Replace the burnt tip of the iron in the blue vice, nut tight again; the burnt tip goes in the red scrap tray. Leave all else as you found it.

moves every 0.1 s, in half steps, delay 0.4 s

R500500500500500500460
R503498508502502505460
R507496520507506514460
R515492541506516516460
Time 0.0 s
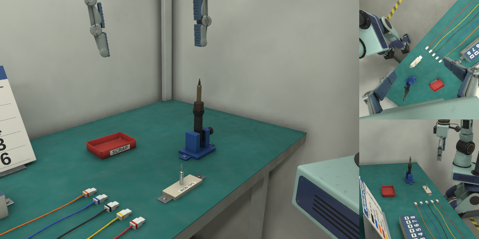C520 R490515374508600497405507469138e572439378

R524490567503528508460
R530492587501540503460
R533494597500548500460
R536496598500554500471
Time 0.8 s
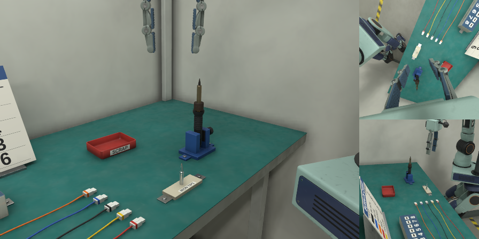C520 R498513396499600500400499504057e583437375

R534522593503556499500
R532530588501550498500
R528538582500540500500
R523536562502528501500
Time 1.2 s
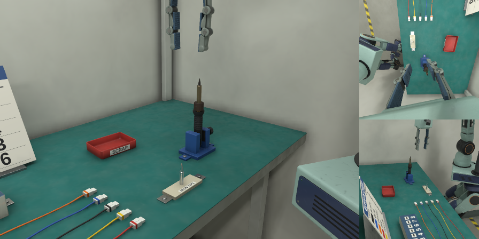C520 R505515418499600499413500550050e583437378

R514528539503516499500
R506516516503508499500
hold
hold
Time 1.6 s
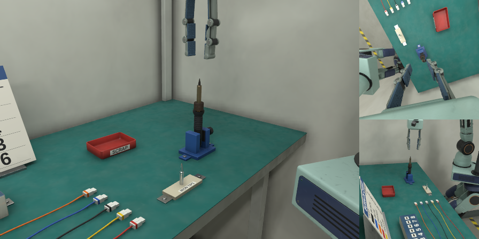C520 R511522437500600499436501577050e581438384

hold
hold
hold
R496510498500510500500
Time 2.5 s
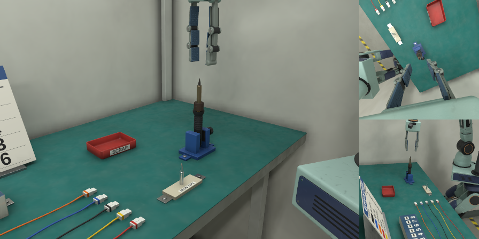C520 R512526440500600500442500582050e579439386

R498554499500598500500
R500556500502592501500
R501550498502564501500e471506492
R500544500500536500500e460508476
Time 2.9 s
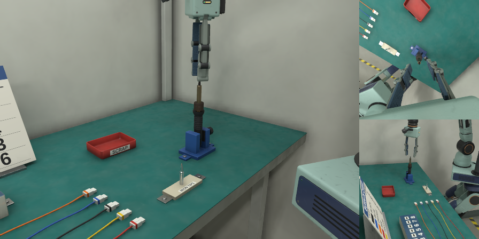C520 R511537440500600500502500600050e576440388

R498534499500516500500e467506481
R500528500e481504494
R502518501
R500508500
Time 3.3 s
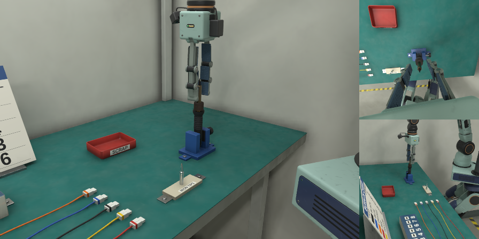C520 R511548440501600500554500584050e572441388

hold
hold
R502498501
hold
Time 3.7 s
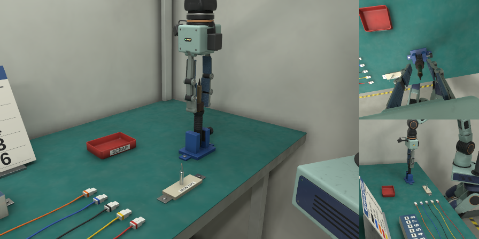C520 R511554440501600500560500580050e566442386

R501500503
R501500503500500500460
R500500500500500500460
R500500500500500500460
R500500500500500500461
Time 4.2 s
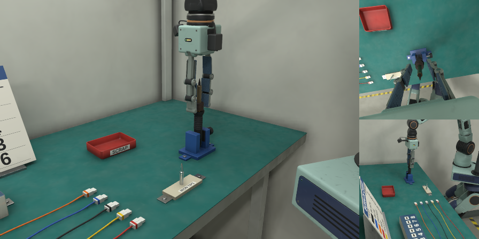C520 R511554440501600500560500580050e566442386

hold
hold
R500500500500496500500
R500500500500470500500
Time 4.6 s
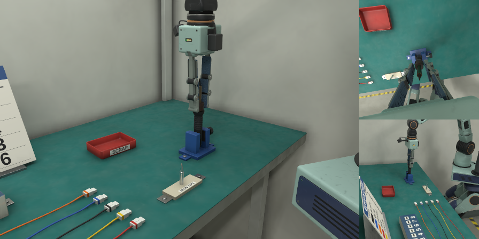C520 R511554440501600500560500580024e566442386

R500500500499440502500
R498500499500414500500
R498500499500398500500
R498500499498392499500
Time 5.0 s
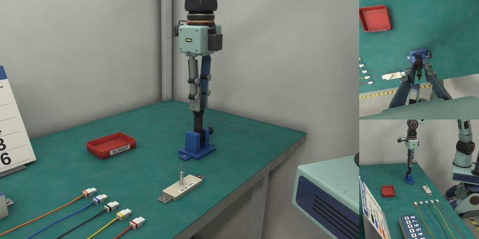C520 R511554440501600500557500582024e566442387

R498500499498390499500
R498500499498392499500
R499500497498392499500
R499500497498390499500
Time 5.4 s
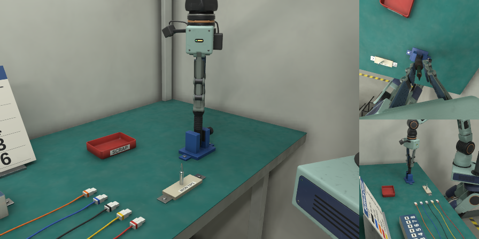C520 R511554440500600500504500600024e568442388

R499500497498390499500
R499500497498390499500
R499500497499392497500
R499500497499392497500
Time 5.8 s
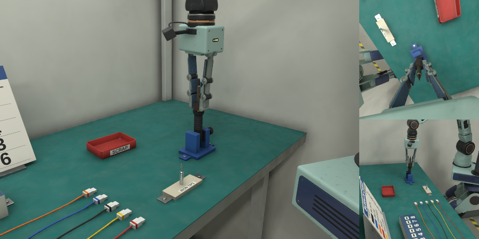C520 R511554440500600501428500570024e570442389

R499500497499390497500
R501500498499392497500
R501500498499392497500
R501500498499390497500
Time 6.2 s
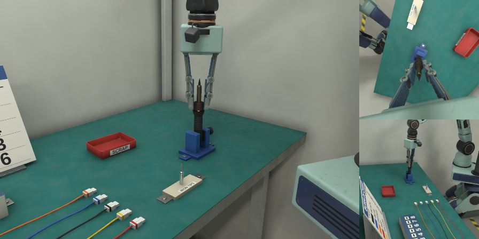C520 R511554441499600501401499484024e572442391

R501500498499392497500
R501500498501390498500
R501500498501390498500
R501500498501390498500
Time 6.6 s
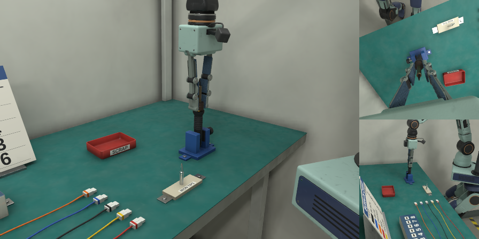C520 R511554440499600500438500422024e573442393

R501500498501392498500
R500500500501390498500
R500500500501390498500
R500500500500390500500
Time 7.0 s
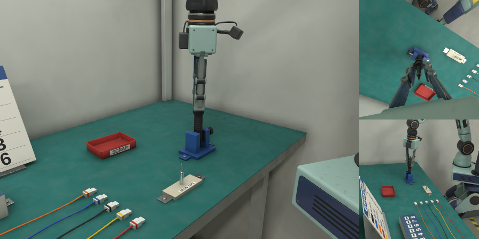C520 R511554440499600500525500403024e575442395

R500500500498390499500
R500498500499392497500
R500498500501392498500
R500498500500392500500
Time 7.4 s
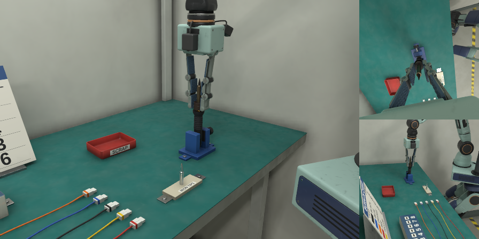C520 R511554440500600500583500445024e576442397

R499498502501396498500
R497498501501424498500
R497498501500452500500
R498500499500464500500
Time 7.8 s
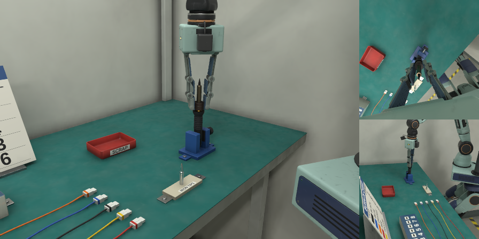C520 R511554440500600500597500524024e578442399

R498500499500466500500e514506523
R497500501500478500500
Re507504514
hold
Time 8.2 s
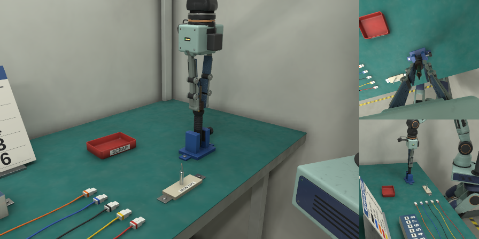C520 R512554440500600500564500577024e579443402

hold
R497498501500502500510
R497498501500502500509
hold
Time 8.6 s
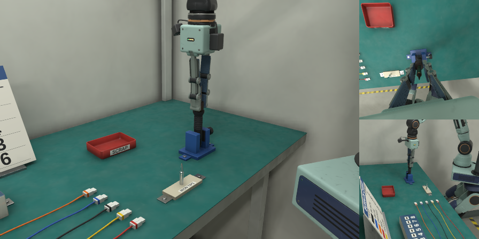C520 R512554440500600500553500585024e582444405

hold
hold
hold
hold
hold
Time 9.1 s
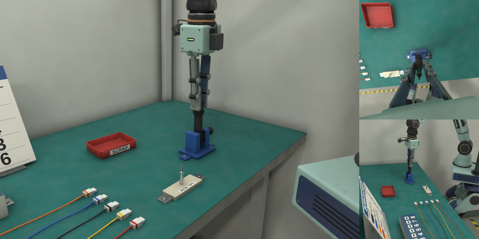C520 R512554440500600500553500585024e582444405

R500502500500504500500
R500502500500526500500
R501500498500556500500
R501500498500584500500
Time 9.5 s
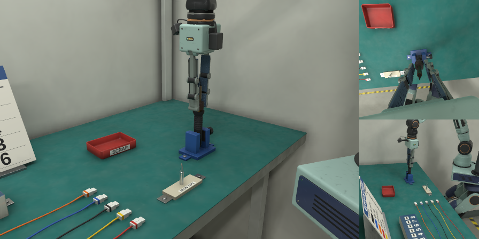C520 R511554440500600500554500584033e582444405

R500500500500600500500
R499500502500606500500
R500500500502612501500
R500500500502608501500
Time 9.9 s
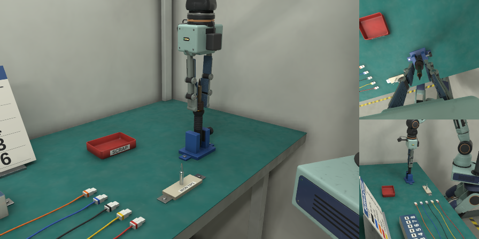C520 R511554440500600500582500557033e580443403

R500500500499610502500
R500500500499610502500
R500500500500610500500
R500502500500608500500
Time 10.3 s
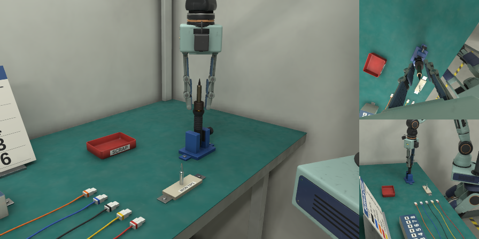C520 R511554440500600500598500479033e578442400

R500502500500608500500
R502500501500610500500
R500500500500610500500
R500500500502608501500
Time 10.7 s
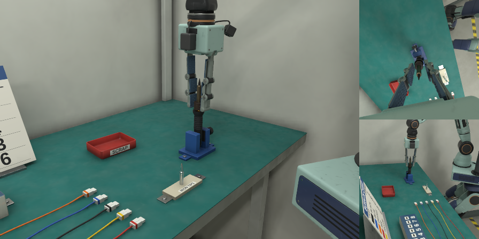C520 R511554440500600500550500414033e576442398

R500500500502608501500
R501500498500608500500
R500502500500608500500
R500502500500610500500
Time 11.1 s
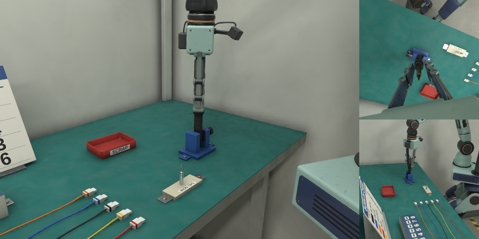C520 R511554440500600500470500405033e574442395

R500500500499608502500
R500500500499610502500
R500500500500608500500
R500500500502608501500
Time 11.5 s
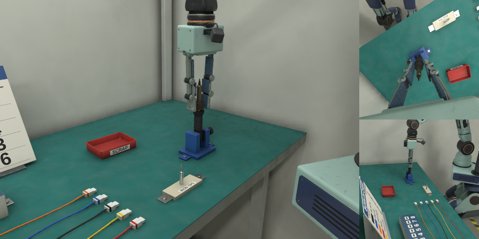C520 R511554440500600500410500457033e573442394

R500500500502608501500
R501500498500608500500
R500502500500608500500
R500502500500610500500
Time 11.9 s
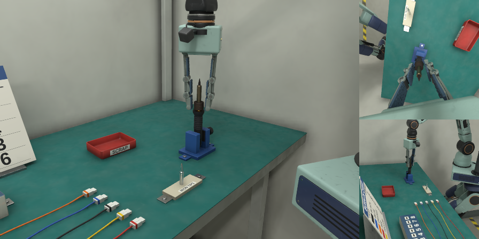C520 R511554440500600500404500529033e572442393

R500500500502610501500
R500500500502610501500
R500500500500606500500
R500500500500594500500
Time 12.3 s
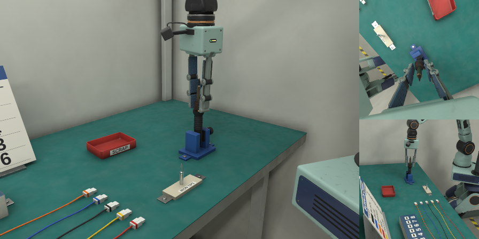C520 R511554440500600500466500594033e570442390

R500500500500576500500
R500500500500546500500e490502487
R500500500500516500500
hold
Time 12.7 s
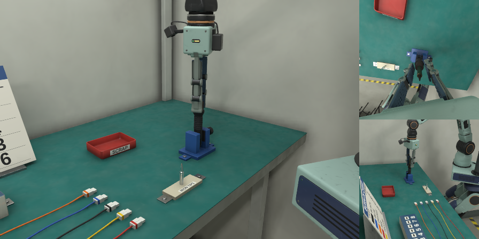C520 R511554440500600500536500593033e568442389

hold
R500500500500500500467
hold
hold
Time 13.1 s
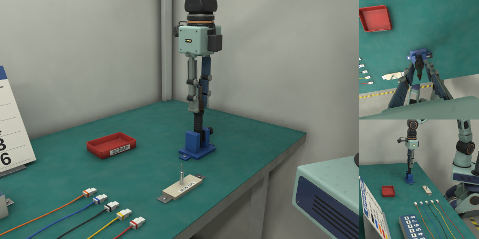C520 R511554440500600500560500580033e567442387

hold
hold
hold
R500500500500498500500
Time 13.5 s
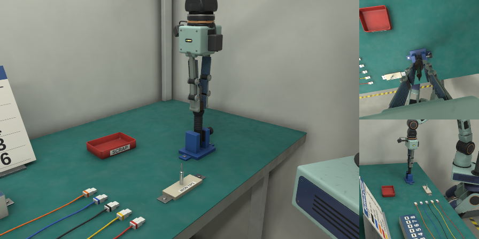C520 R511554440500600500560500580024e567442387

R500500500500476500500
R500500500500446500500
R500500500500420500500
R498500499500402500500
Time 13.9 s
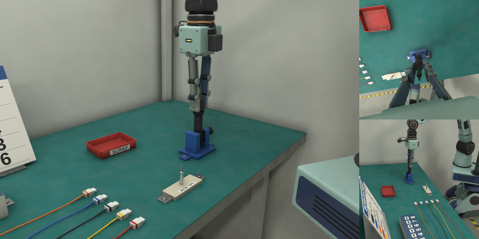C520 R511554440500600500560500580024e567442387

R498500499500392500500
R498500499500390500500
R498500499500388500500
R499500497498390499500
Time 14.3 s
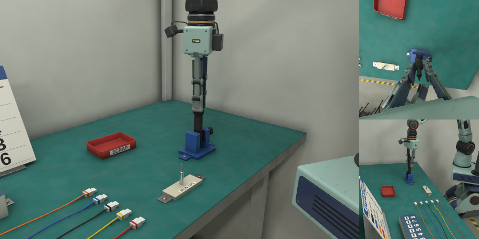C520 R511554440500600500508500600024e568442388

R499500497498392499500
R499500497499390497500
R501500498499392497500
R501500498498390499500
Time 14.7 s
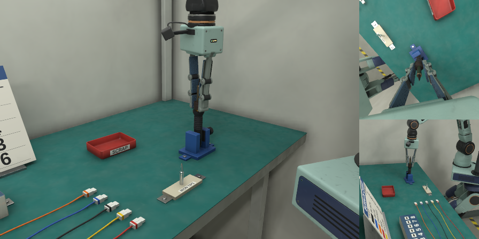C520 R511554440500600500432500573024e570442390

R501500498498390499500
R501500498499390497500
R501500498499390497500
R501500498499392497500
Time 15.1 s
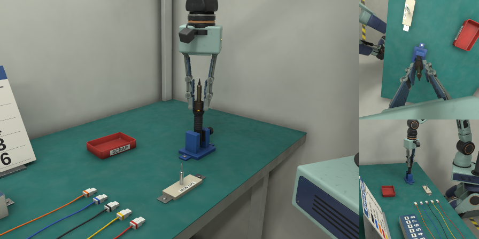C520 R511554441500600501400499509024e571442391

R501500498499392497500
R503500499501390498500
R503500499501392498500
R503500499501392498500
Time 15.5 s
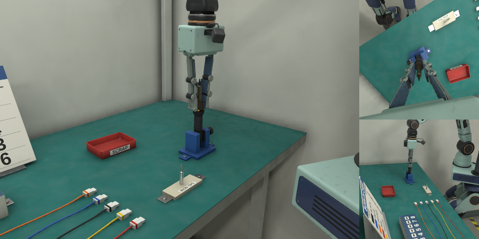C520 R511554440499600500434499425024e573442394

R503500499501390498500
R503500499501390498500
R503500499501392498500
R502500501501392498500
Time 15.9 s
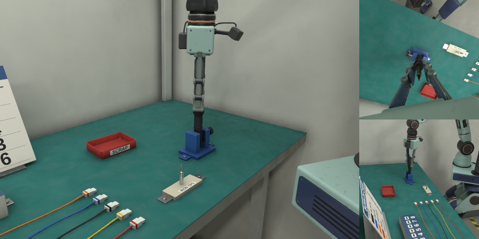C520 R511554440499600500511500401024e575442396

R502500501501392498500
R502500501501392498500
R502500501501390498500
R502500501501390498500
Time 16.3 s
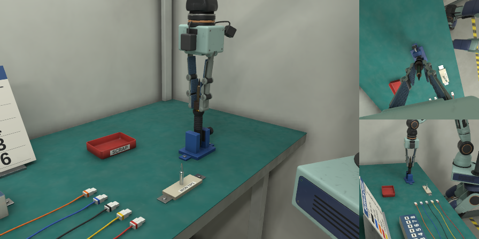C520 R511554440500600499575500433024e576442397

R502500501501392498500
R502500501501392498500
R502500501501408498500
R502500501501432498500
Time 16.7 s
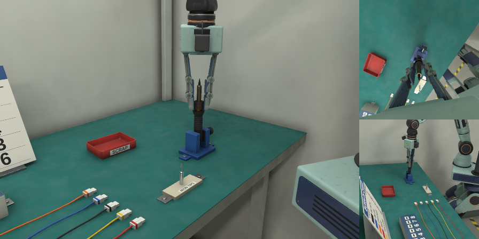C520 R511554440500600500599500510024e578443400

R500500500501450498500e511504520
R500500500501472498500
hold
hold
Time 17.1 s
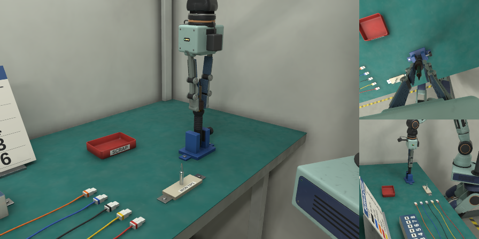C520 R512554440500600500564501577024e580443403

R500500500500500500510
R500500500500500500509
hold
hold
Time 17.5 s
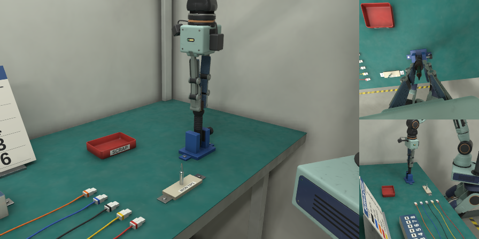C520 R512554440500600500554500584024e581444405

R500500500501508498500
R500500500500534500500
R500500500502560501500
R500500500502586501500
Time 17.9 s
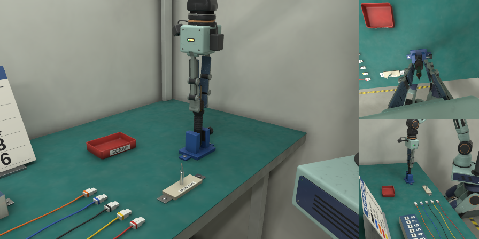C520 R512554440500600500554501584033e581444405

R500500500500602500500
R500500500499608502500
R500500500500608500500
R500500500500608500500
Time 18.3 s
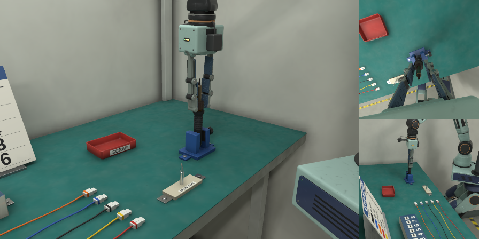C520 R512554440500600500578500563033e581443404

R499500502502610501500
R500500500502608501500
R499500497500610500500
R500500500499610502500
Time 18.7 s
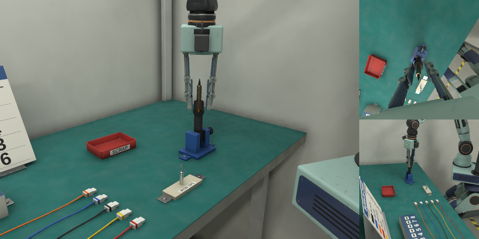C520 R512554440500600500597500475033e578442400

R500500500499608502500
R500500500500608500500
R500500500500608500500
R500500500500610500500
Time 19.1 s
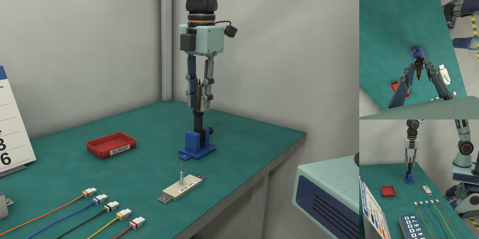C520 R511554440500600500546500411033e576442397

R500500500500610500500
R498500499500610500500
R500500500502608501500
R500500500502608501500
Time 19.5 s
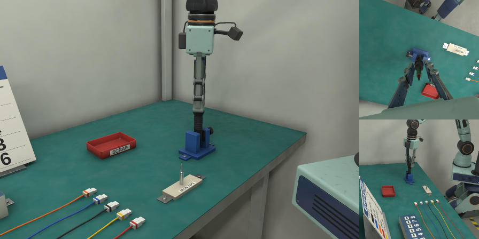C520 R512554440500600500466500406033e574442395

R500500500500608500500
R500500500499608502500
R500500500499610502500
R500500500500608500500
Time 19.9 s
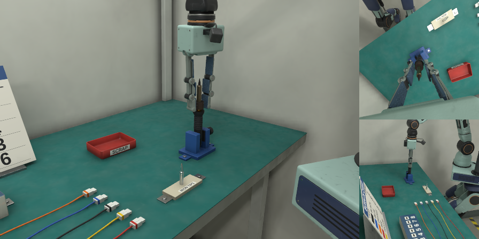C520 R511554440500600500412500453033e573442394

R500500500500608500500
R500500500502610501500
R500500500502608501500
R501500498500610500500
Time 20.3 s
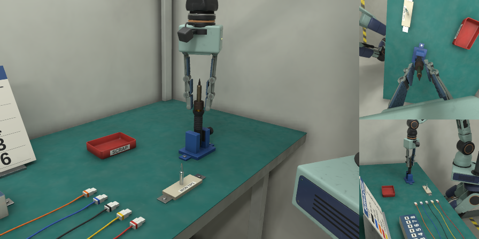C520 R511554440500600500409500542033e571442392

R500500500500612500500
R500500500500608500500
R498500499500602500500
R500500500502586501500
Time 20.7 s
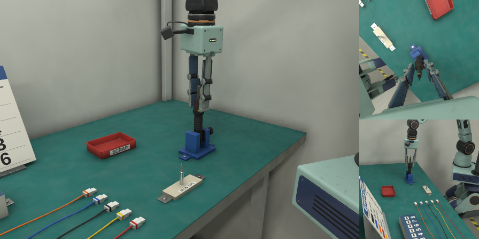C520 R511554440500600500471500596033e570442390

R500500500502568501500
R500500500500542500500e489502489
hold
R500500500500502500500
